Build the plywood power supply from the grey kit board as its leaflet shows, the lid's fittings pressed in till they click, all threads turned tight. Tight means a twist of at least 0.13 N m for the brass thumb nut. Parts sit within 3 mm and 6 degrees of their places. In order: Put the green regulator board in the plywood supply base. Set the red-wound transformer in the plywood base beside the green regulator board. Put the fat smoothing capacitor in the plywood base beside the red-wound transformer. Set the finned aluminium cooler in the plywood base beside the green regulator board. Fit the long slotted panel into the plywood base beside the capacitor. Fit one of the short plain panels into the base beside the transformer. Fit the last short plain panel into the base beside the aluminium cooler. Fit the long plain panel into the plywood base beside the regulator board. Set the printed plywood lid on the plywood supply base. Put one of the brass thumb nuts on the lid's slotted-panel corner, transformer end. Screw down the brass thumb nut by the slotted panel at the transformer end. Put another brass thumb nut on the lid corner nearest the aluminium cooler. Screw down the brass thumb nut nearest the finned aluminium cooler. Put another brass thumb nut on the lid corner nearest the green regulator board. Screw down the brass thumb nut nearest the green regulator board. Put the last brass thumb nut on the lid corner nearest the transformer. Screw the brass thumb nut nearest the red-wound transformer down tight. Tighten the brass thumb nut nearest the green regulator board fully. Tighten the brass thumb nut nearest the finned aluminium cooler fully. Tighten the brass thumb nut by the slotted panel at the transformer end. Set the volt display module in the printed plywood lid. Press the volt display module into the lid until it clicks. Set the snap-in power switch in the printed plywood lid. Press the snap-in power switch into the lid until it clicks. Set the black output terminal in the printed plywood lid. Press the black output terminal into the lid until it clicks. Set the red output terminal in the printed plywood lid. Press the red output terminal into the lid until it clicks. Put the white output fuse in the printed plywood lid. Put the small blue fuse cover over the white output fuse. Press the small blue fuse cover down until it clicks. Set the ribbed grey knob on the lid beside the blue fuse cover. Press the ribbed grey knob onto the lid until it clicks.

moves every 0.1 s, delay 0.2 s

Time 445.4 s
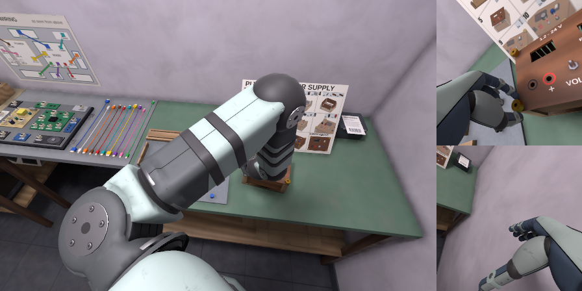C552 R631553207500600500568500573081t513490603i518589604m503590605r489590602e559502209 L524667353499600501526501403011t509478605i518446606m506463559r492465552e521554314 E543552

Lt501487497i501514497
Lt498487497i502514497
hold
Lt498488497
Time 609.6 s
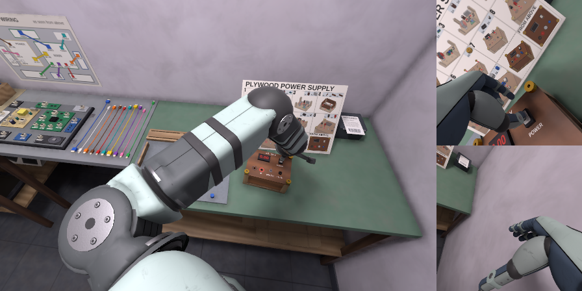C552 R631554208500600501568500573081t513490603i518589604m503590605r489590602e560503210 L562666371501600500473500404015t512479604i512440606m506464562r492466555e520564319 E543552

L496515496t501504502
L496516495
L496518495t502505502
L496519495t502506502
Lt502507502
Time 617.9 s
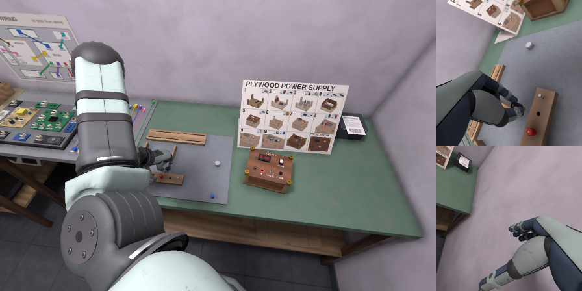C552 R631553207500600500568500573081t513490603i518589604m503590605r489590602e560503209 L451663352500600500441500419002t513471604i514451606m506463554r492466549e442555339 E543552

L557494501r500499499
L561500501m500500501
L562500501500499500500
L562500501
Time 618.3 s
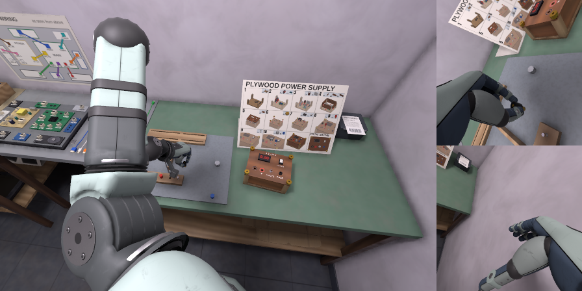C552 R631553207500600500568500573081t513490603i518589604m503590605r489590602e560503209 L471657354500600500441500419002t513471604i514451605m506462554r491465548e457545339 E543552

L563500501
L562499501
L560499502
L558499502
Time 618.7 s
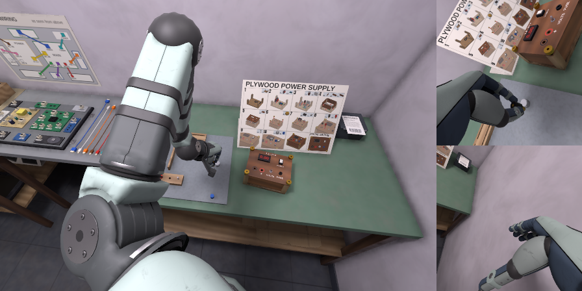C552 R631553207500600500568500573081t513490603i518589604m503590605r489590602e559503209 L498658355500600500442500419002t513471604i514451605m506462555r492464548e481542335 E543552

L555500502500499500500
L554500502
L546500502
L530499501
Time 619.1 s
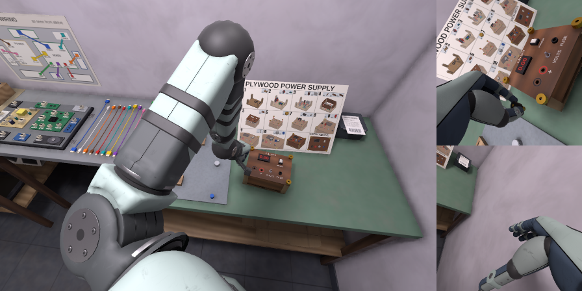C552 R631554207500600500568500573081t513490603i518589604m503590605r489590602e559502209 L522658357500600500442500419002t513471604i514451605m506462555r492464548e501541326 E543552

L514499500
hold
L499500500
hold
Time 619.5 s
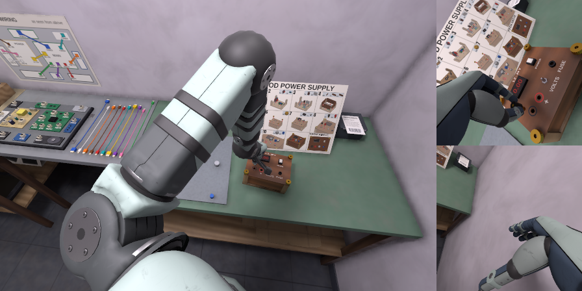C552 R631554207500600500568500573081t513490603i518589604m503590605r489590602e559502209 L534658357500600500442500419002t513471604i514451605m506462555r492464548e508542321 E543552

hold
hold
hold
L498499500
L498499501
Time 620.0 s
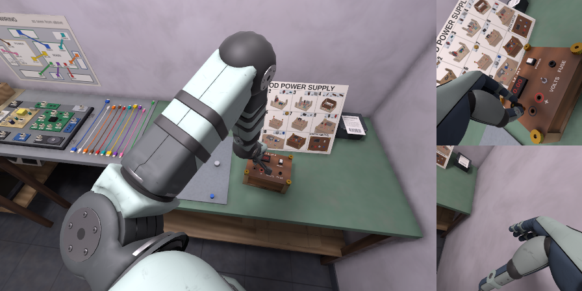C552 R631553207500600500568500573081t513490603i518589604m503590605r489590602e559502209 L534658357500600500442500419002t513471604i514451605m506462555r492464548e508543321 E543552

Lt502495499i500506498
hold
hold
L499501499501499499500
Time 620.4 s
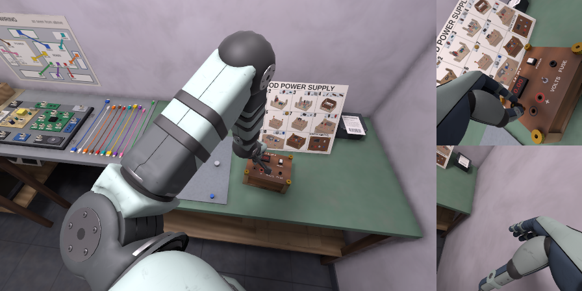C552 R631554207500600500568500573081t513490603i518589604m503590605r489590602e559502209 L534658358500600500442500419002t513471604i514451605m506462555r492464548e508543321 E543552

L499504499
L499510498501500498500
L499514499502500497500
L498513499
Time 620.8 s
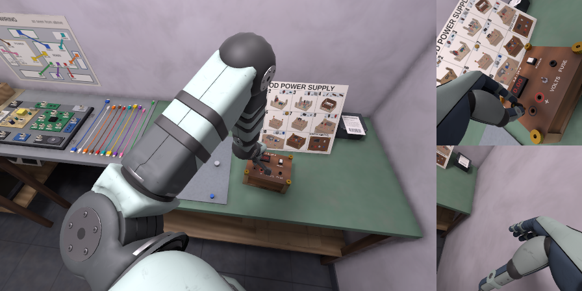C552 R631554207500600500568500573081t513490603i518589604m503590605r489590602e559502209 L534659357501600501443501418003t514472604i513451605m506462555r492464548e509543321 E543552

L499508499
L499503499
hold
hold
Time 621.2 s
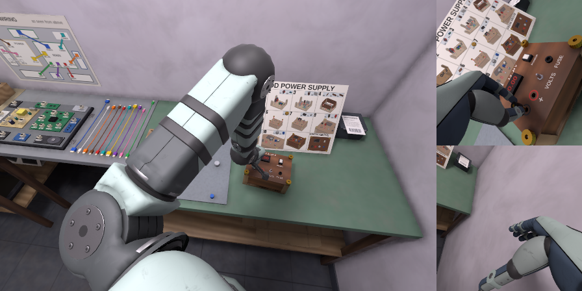C552 R631553207500600500568500573081t513490603i518589604m503590605r489590602e559502209 L534664357504600502443504418003t514472604i513451605m506462555r492464548e510548323 E543552

L499500500499500500500
L499500501498501501500
L499501501498501501500t500494498
L499502501
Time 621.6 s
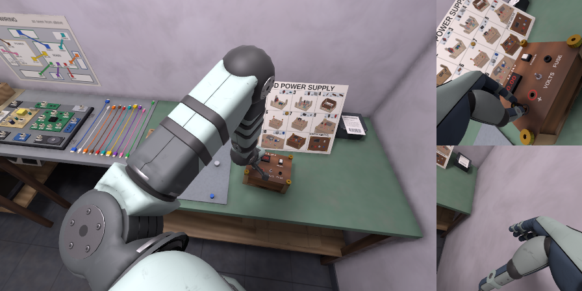C552 R631554207500600500568500573081t513490603i518589604m503590605r489590602e559502209 L534664357504600502443504418003t514472604i513451605m506462555r492464548e509549324 E543552

L499504500
L499504499
L499504499
L499505500
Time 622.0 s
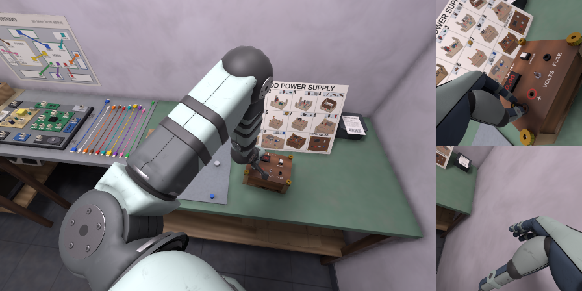C552 R631553207500600500568500573081t513490603i518589604m503590605r489590602e559502209 L534665358503600500442502418002t514472604i513451605m506462555r492464548e509549324 E543552

L499504500
hold
hold
Lt500496499i501504499
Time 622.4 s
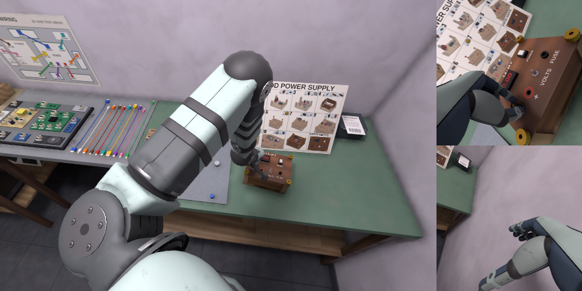C552 R631554207500600500568500573081t513490603i518589604m503590605r489590602e559502209 L534667358503600500442502419002t514472604i513451605m506462555r492464548e510551325 E543552

Lt500499500i500501500
Lt500501500i500499500
hold
Lt500501500i500499500
Lt500501500i500499500
Lt500503500i499497500
Lt500503500
Li500496500m500500501r500501501
